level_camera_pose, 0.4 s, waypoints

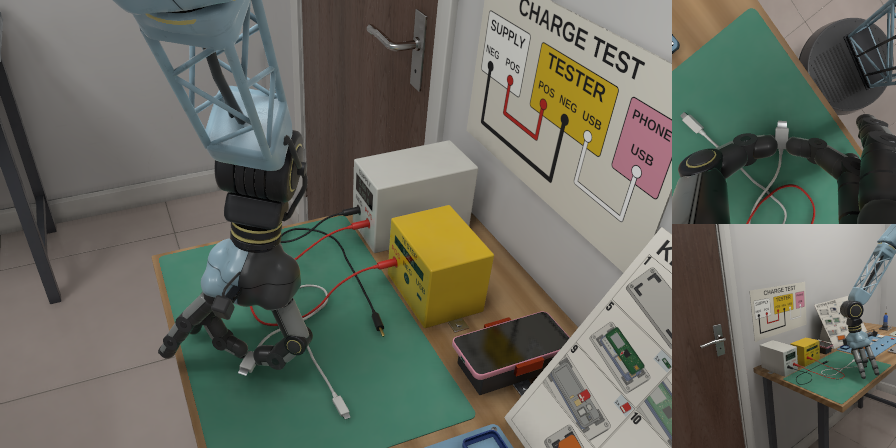R -113 656 581, -11 98 -15, -94 -5 33, 9, tips 0 -20 158, 30 102 174, 0 12 160, -30 98 175. Camera 692, 0 60 80, 100 0 0
R472664395489598485406495533009t500500500i500500500m500500500r500500500

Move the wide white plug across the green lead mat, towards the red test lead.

R467671396485598488414494551000t500506497m500492496
